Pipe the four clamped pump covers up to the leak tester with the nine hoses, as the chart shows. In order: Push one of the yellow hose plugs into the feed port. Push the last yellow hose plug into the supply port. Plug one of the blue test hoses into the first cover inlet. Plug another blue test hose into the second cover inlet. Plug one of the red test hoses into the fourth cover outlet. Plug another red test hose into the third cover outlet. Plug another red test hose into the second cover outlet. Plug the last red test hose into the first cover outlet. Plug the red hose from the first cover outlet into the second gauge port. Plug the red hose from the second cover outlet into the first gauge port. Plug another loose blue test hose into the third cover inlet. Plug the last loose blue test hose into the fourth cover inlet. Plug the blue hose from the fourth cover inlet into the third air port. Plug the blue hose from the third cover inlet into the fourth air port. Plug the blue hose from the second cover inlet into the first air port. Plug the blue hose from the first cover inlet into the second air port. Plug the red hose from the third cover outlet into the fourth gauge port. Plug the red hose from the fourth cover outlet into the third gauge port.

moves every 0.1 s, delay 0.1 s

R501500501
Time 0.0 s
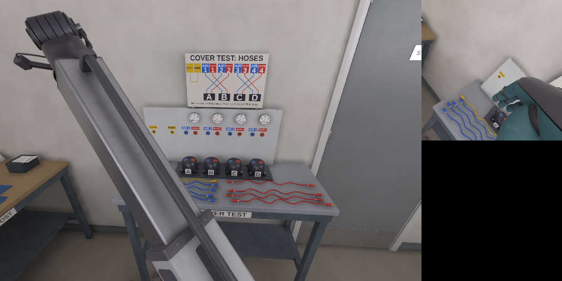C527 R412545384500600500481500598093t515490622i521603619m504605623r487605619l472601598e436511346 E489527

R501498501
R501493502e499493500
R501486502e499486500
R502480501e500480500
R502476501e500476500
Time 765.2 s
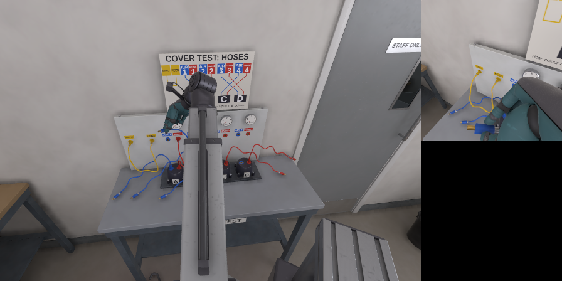C535 R456590403451580466468521593000t512536622i517557621m507532570r493529563l483529568e492560374 E436535

hold
hold
hold
hold
hold
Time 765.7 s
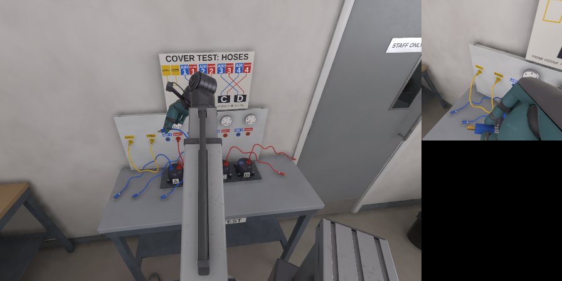C535 R456590403451580466468521593000t512536622i517557621m507532570r493529563l483529568e492560374 E436535

hold
hold
hold
hold
hold
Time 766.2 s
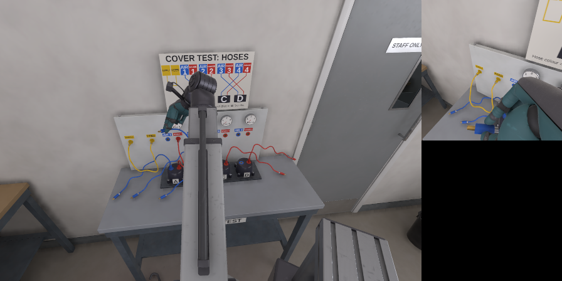C535 R456590403451580466468521593000t512536622i517557621m507532570r493529563l483529568e492560374 E436535

hold
hold
hold
hold
hold
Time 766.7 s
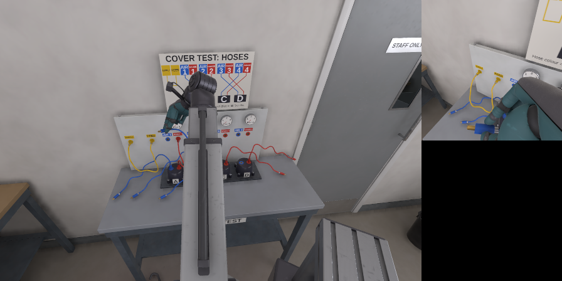C535 R456590403451580466468521593000t512536622i517557621m507532570r493529563l483529568e492560374 E436535

hold
hold
hold
hold
hold
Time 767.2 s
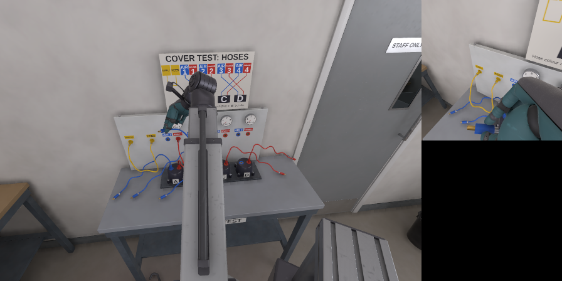C535 R456590403451580466468521593000t512536622i517557621m507532570r493529563l483529568e492560374 E436535

hold
hold
R508500500
R518501500
R527501500
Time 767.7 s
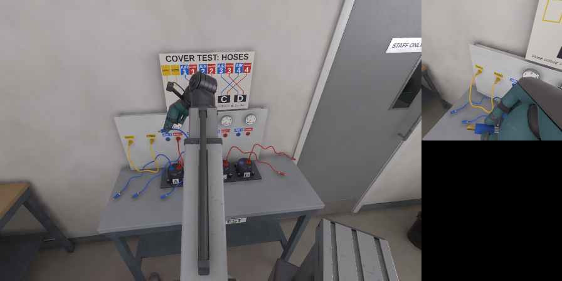C535 R457590403451580466468521593000t512536622i517557621m507532570r493529563l483529568e494560374 E436535

R532502500
R534502500500500499500
R534503500
R534502501
R534502501
